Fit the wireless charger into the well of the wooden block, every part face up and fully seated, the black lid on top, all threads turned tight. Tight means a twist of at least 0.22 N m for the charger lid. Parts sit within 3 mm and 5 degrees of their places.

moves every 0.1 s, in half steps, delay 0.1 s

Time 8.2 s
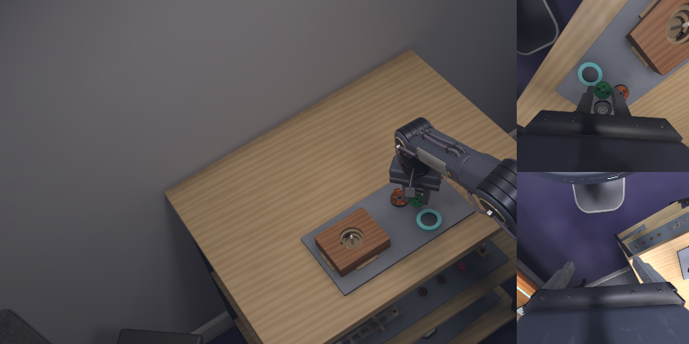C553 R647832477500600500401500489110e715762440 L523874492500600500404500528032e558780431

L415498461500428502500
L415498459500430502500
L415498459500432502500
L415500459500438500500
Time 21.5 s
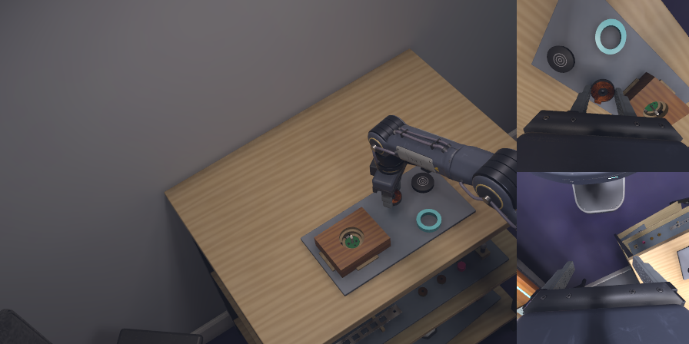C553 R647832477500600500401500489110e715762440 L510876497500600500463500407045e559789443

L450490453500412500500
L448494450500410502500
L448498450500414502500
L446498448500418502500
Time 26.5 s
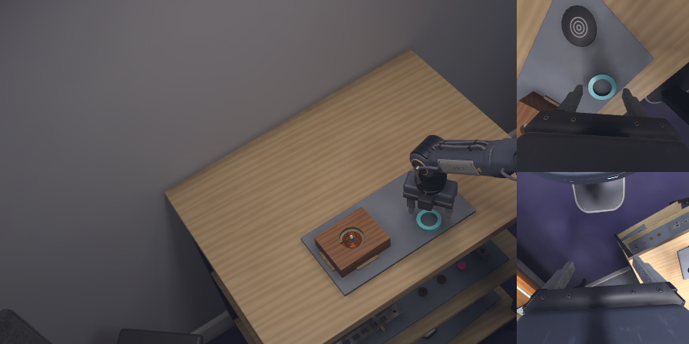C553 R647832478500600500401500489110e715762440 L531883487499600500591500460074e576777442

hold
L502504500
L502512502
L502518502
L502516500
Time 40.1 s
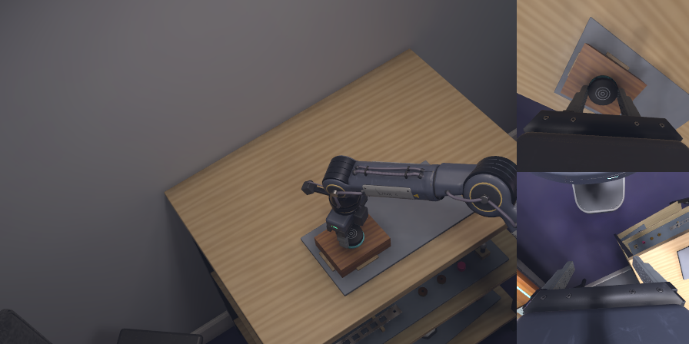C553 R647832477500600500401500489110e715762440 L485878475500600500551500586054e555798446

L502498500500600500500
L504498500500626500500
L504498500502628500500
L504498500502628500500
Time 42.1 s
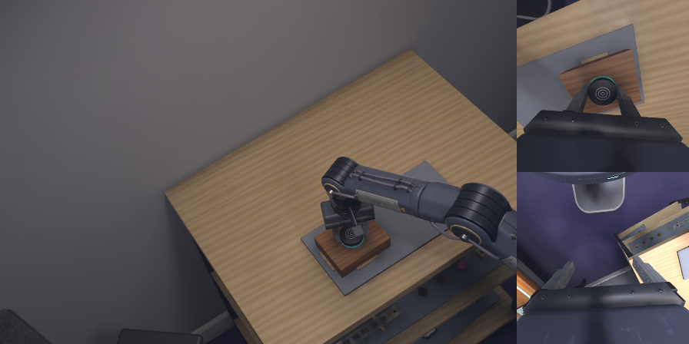C553 R647832477500600500401500489110e715762440 L485878475500600500400500498054e545795429

L500498500500626500500
L500498500500626500500
L500498500500628500500
L502498500500628500500
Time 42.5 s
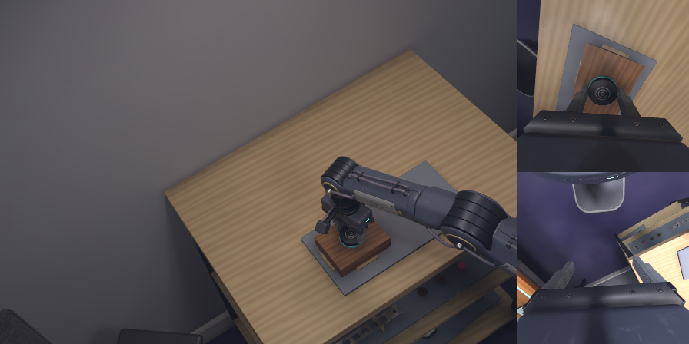C553 R647832477500600500401500489110e715762440 L485878475500600500435500576054e542796427

L502498500502628500500
L502498500500626500500
L502498500500618500500
L502498500502586500500
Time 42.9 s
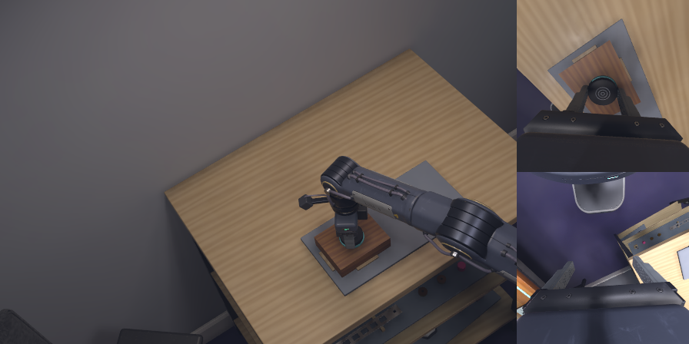C553 R647832478500600500401500489110e715762440 L485878475500600500519500598054e540797424

L502500500500554500500
L504500500500532500500e482516480
L504500500500528500510e465534460
L502500498500520500507e469534461
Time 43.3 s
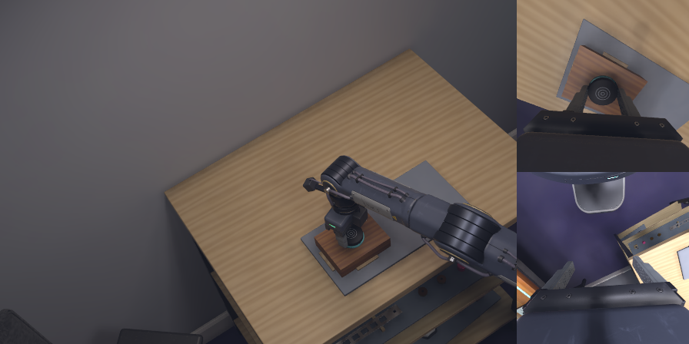C553 R647832478500600500401500489110e715762440 L485878475500600500561500579054e538799421

hold
hold
hold
hold
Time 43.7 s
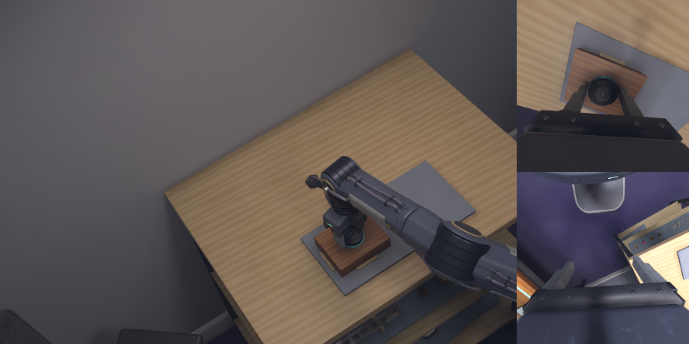C553 R647832478500600500401500489110e715762440 L485878475500600500568500573061e534803417

L504496498500450500500
L504494496500400500500
L504494498500374502500
L504496498500376502500
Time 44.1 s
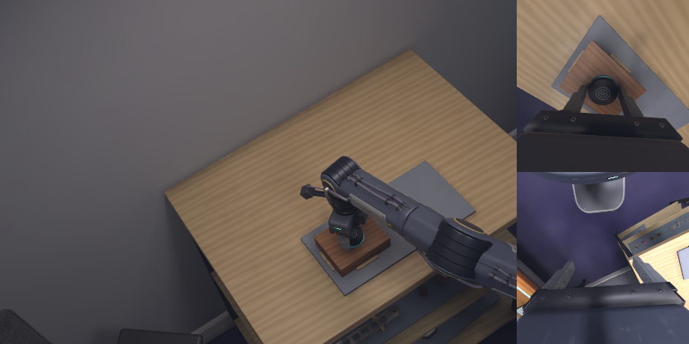C553 R647832478500600500401500489110e715762440 L485878475500600500530500595061e535802417

L504498498502372500500
L502498500502374500500e505498507
L502498498500370500500
L502498498500372500500
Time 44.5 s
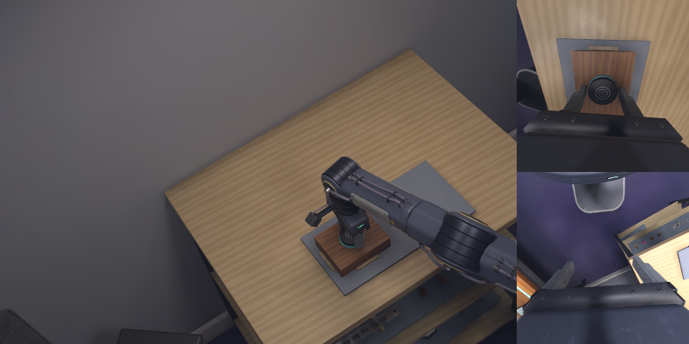C553 R647832477500600500401500489110e715762440 L485878475500600500444500583061e537799419

L502496498500376500500
L504496498500374500500
L504498500500374500500
L502498500500372500500
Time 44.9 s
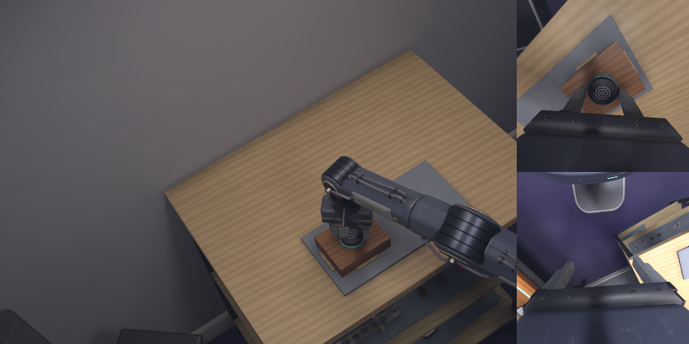C553 R647832477500600500401500489110e715762440 L485878475500600500400500507061e539798422

L502498500500376500500
L502498498500376500500
L504498498500372500500
L502496498502370500500e507496509
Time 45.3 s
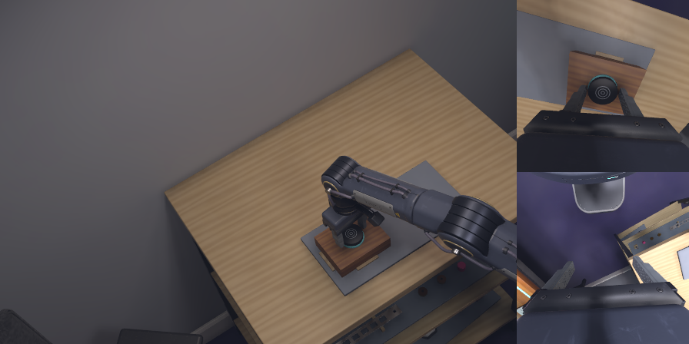C553 R647832478500600500401500489110e715762440 L485878475500600500431500427061e541796425

L502496498502374500500
L502498498500374500500
L504498500500374500500
L502498500500372500500
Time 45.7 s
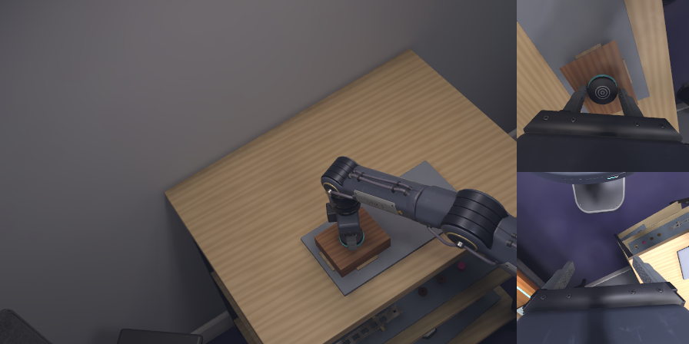C553 R647832477500600500401500489110e715762440 L485878475500600500514500401061e543795427

L502496498500372500500
L502498498500374500500
L504498498500374502500
L502498498500372500500
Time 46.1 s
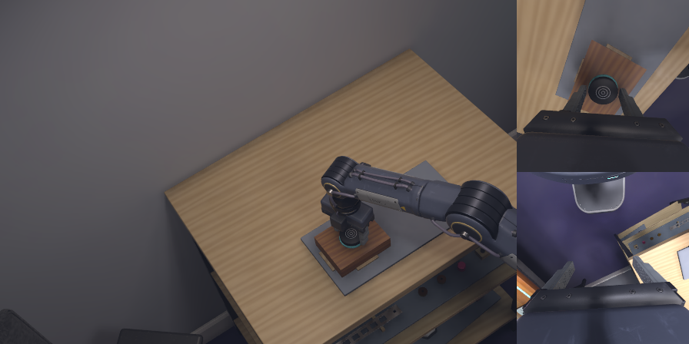C553 R647832477500600500401500489110e715762440 L485878475500600500586500449061e545795431

L502496498500374500500e505502511
L502498498500372500500
L502498498500372500500
L502498498500380500500
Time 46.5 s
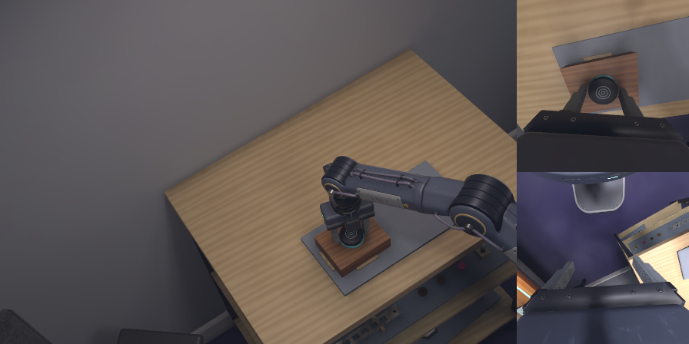C553 R647832477500600500401500489110e715762440 L485878475500600500593500536061e547794434

L504498500500410500500
L504498498500442500500e522506532
L504498498500462500488e535518558
L502496500500474502500e535520556
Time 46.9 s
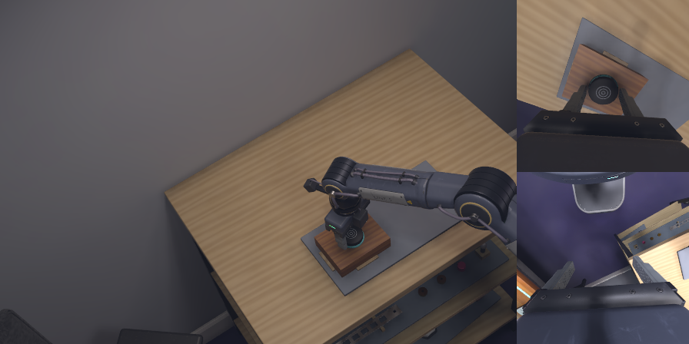C553 R647832477500600500401500489110e715762440 L485878475501600500558500582061e550795438

hold
hold
hold
L502496498500500500494
hold
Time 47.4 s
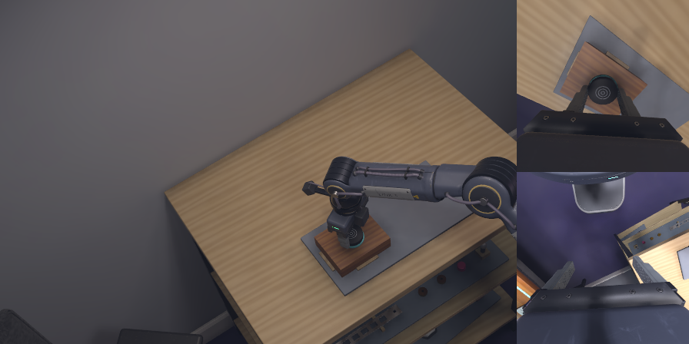C553 R647832477500600500401500489110e715762440 L485878475500600500551500586054e555797445

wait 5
L502494498500550502500
L502494498500600502500
L502496498500626500500
L502496498500628500500
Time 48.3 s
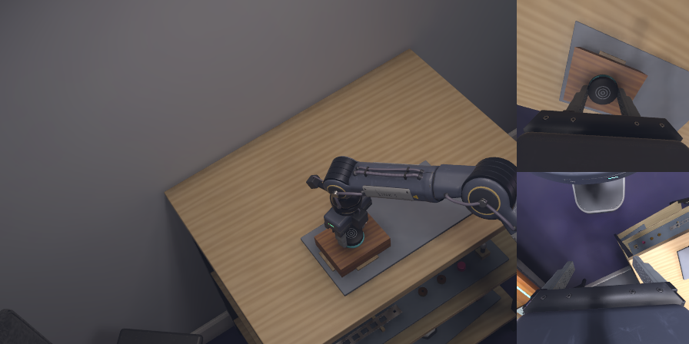C553 R647832478500600500401500489110e715762440 L485878475500600500576500565054e554796444

L502494500500628500500
L502494500500626500500
L502494500500628500500
L502496498500628502500
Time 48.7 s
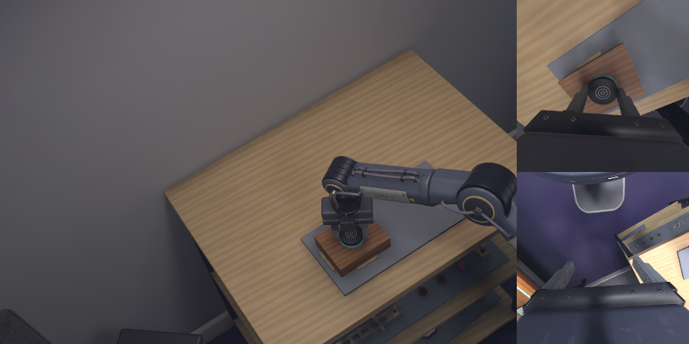C553 R647832477500600500401500489110e715762440 L485878475500600500598500482054e551796440

L502496498500626500500
L502496498500626500500
L502494498500628500500
L504494500500628500500
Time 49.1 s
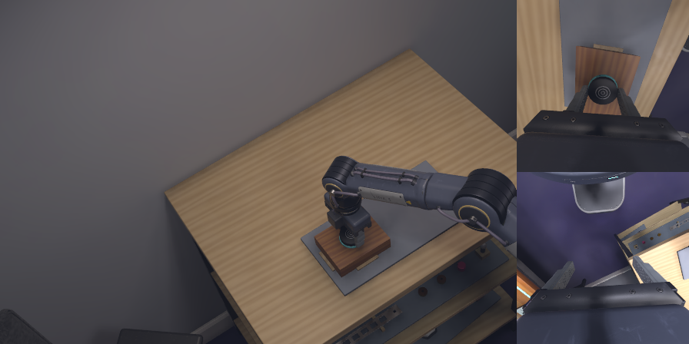C553 R647832478500600500401500489110e715762440 L485878475500600500547500412054e549795437

L504494500500628500500
L504496500500626500500
L504496498500626498500
L502496498500626498500
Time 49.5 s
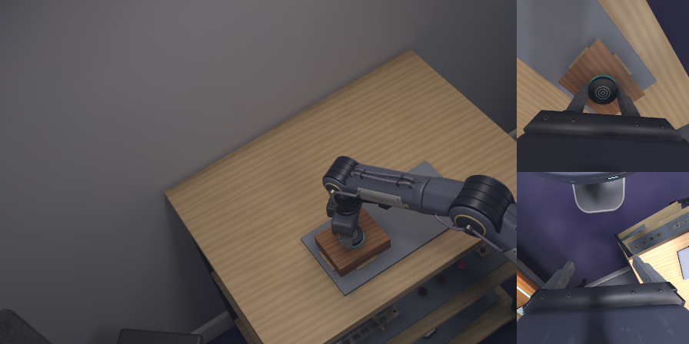C553 R647832477500600500401500489110e715762440 L485878475499600500459499409054e547794433

L502496498500626500500
L502494498500626500500
L504494498500626500500
L502496498500628500500
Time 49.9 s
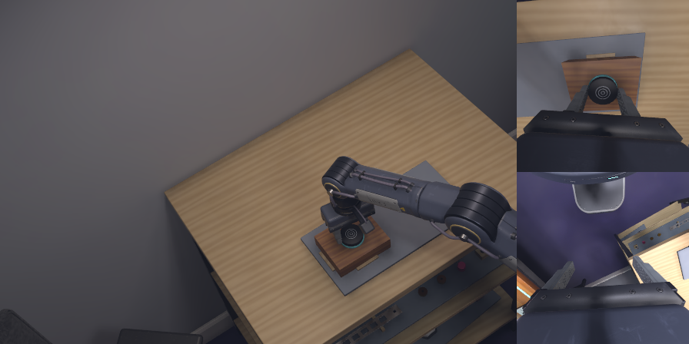C553 R647832478500600500401500489110e715762440 L485878475500600500403500474054e545795430

L502496498500628500500
L502496498500626500500
L502496498500626500500
L502496498500628500500
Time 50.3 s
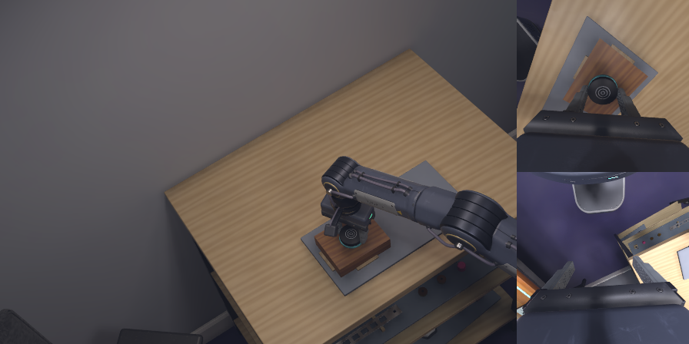C553 R647832478500600500401500489110e715762440 L485878475500600500420500559054e542796426

L502496498500628500500
L502496498500626500500
L502496498500626500500
L502496498500620500500
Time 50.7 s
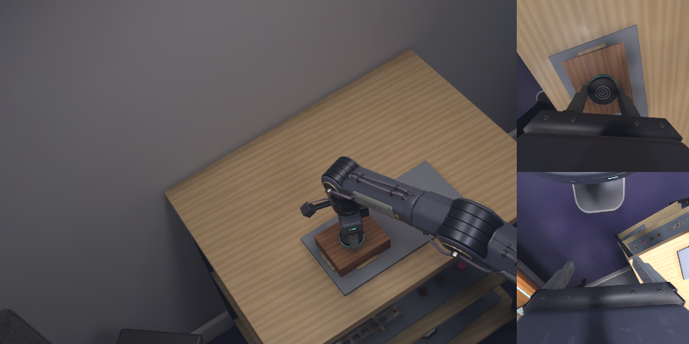C553 R647832477500600500401500489110e715762440 L485878475500600500497500600054e540797424

L502496500500588502500
L502496500500554502500
L502496500500532500500e486514487
L504496500500528500510e470530467
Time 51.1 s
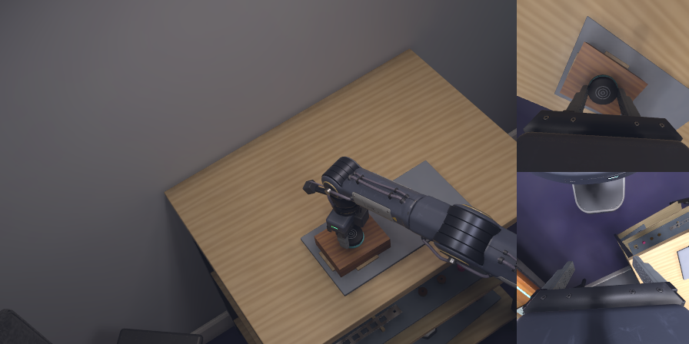C553 R647832477500600500401500489110e715762440 L485878475500600500557500582054e539798421

L502496498500520500507e472530467
hold
hold
hold
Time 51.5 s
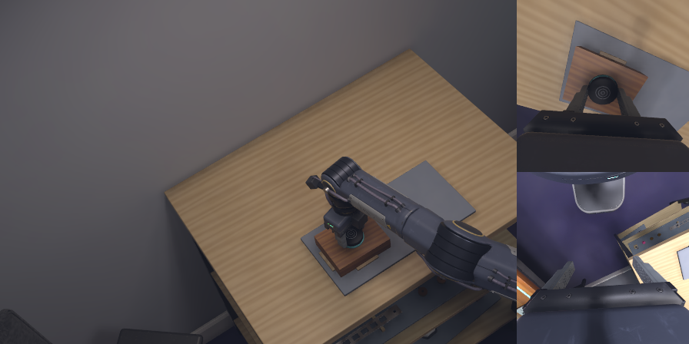C553 R647832477500600500401500489110e715762440 L485878475500600500568500573056e534802416

hold
hold
hold
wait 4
L502498500500450502500
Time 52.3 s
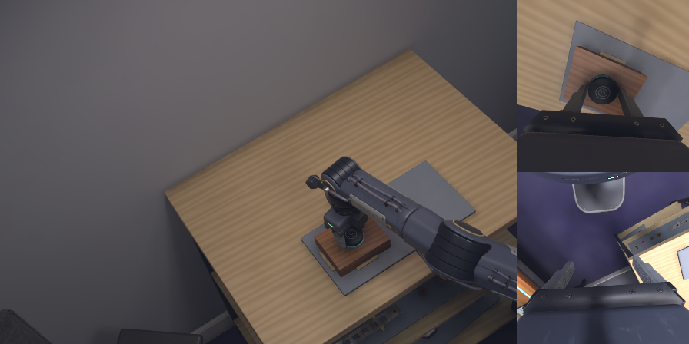C553 R647832477500600500401500489110e715762440 L485878475500600500568500573061e534802416

L502498500500400502500
L504498500502374500500
L504498498502374500500
L502498498500374500500
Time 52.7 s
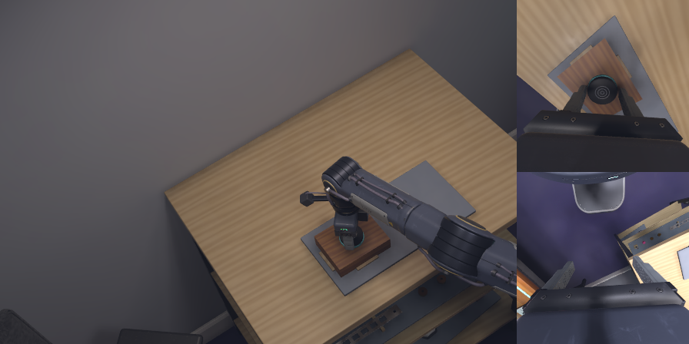C553 R647832478500600500401500489110e715762440 L485878475500600500508500600061e536800418

L502496498500374500500e505498511
L502496498500374500500
L502498498500372500500
L502496500500374500500
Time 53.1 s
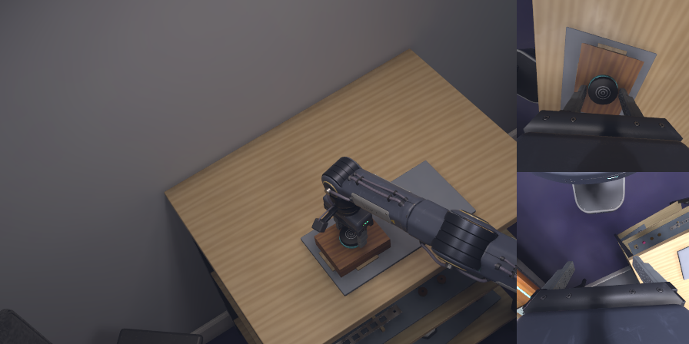C553 R647832477500600500401500489110e715762440 L485878475500600500427500568061e537799420

L502498498500376500500
L502498498500376500500
L504498498500372500500
L502496498500374500500
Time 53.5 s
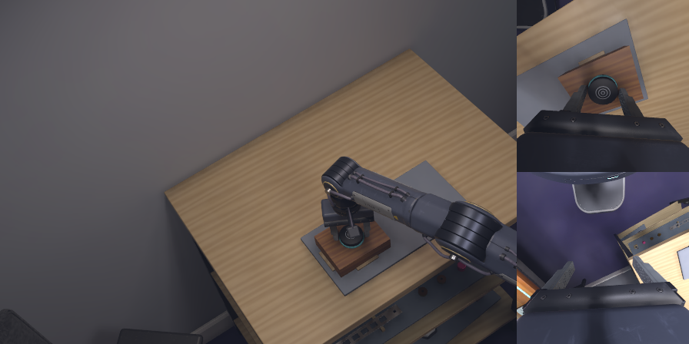C553 R647832477500600500401500489110e715762440 L485878475500600500401500485061e540797423

L502498498500376500500
L502498498500372500500
L504498500500374500500e507498511
L502496498500374500500
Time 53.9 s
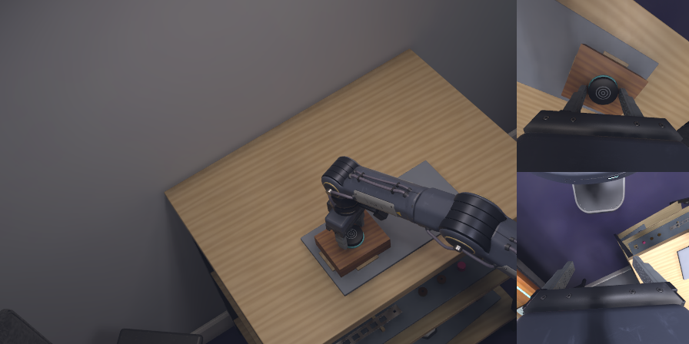C553 R647832478500600500401500489110e715762440 L485878475500600500450500414061e542796426

L502498498500374500500
L502498498500374502500
L502498498500374502500
L502496498500372500500
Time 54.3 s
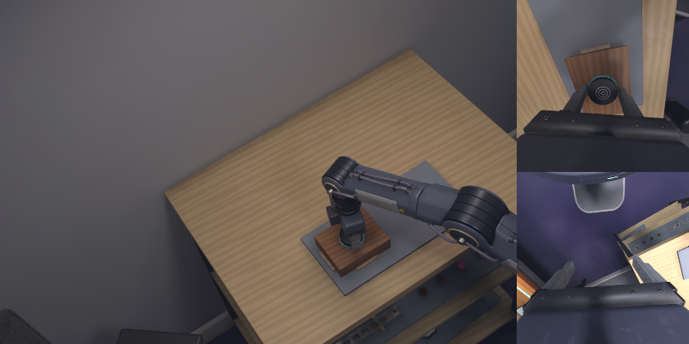C553 R647832478500600500401500489110e715762440 L485878475500600500536500407061e544795429

L504496500502374500500
L504498498502374500500
L504498498500372500500
L502498498500374500500
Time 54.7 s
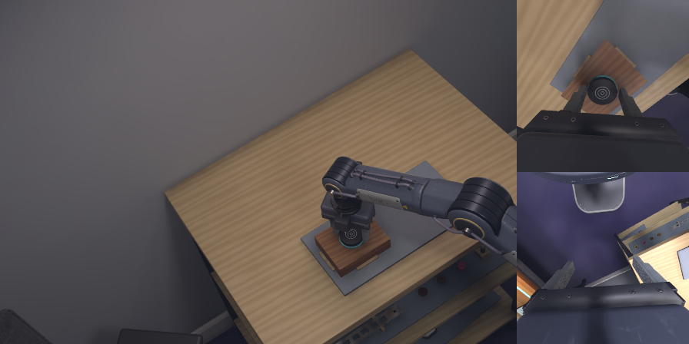C553 R647832478500600500401500489110e715762440 L485878475500600500595500470061e547794432

L502498500500372500500e508502513
L502498498500372500500
L502496498500380500500
L502496498500410502500
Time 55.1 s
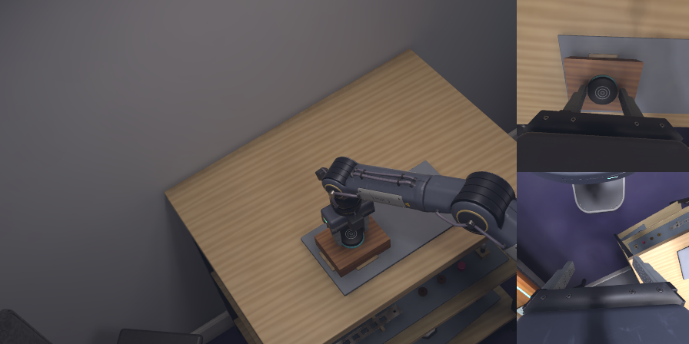C553 R647832477500600500401500489110e715762440 L485878475500600500583500556061e548795435

L504498500500442500500e518508530
L502500498500460500488e530520555
L502498500500474500500e532522555
hold
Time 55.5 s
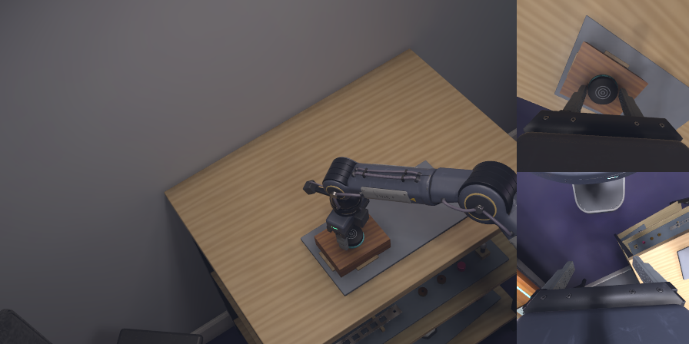C553 R647832477500600500401500489110e715762440 L485878475500600500553500585061e552796442

hold
L502498500500500500500
hold
L502498498500500500494
hold
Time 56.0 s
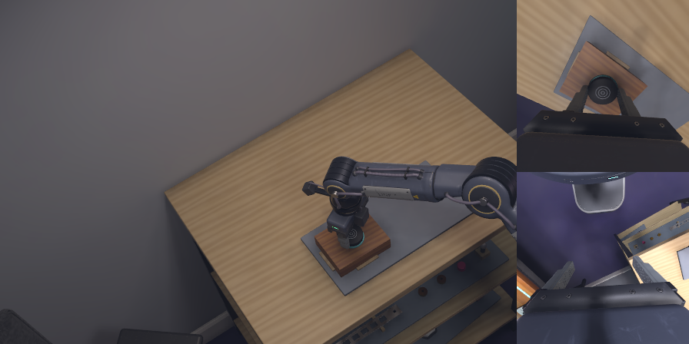C553 R647832477500600500401500489110e715762440 L485878475500600500551500586054e554797445

hold
L502498498500550502500
L502498500500600502500
L502498500500624500500
L502498500500624500500
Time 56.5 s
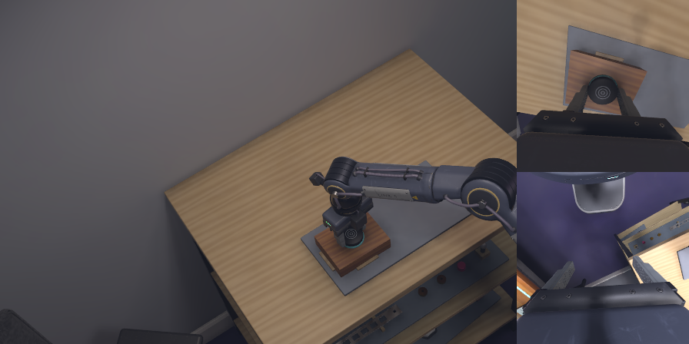C553 R647832477500600500401500489110e715762440 L485878475500600500583500556054e554796444

L502498500500628500500
L502498500500626500500
L502498500500628500500
L502498500500624500500
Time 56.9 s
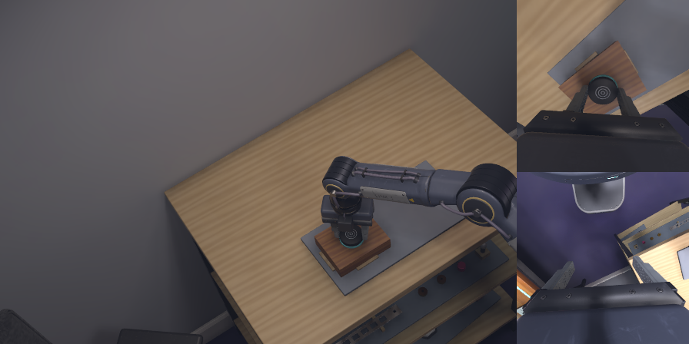C553 R647832477500600500401500489110e715762440 L485878475500600499595500470054e551796440

L502498500502626500500
L504498500502626500500
L504498500500628500500
L504498500500628500500
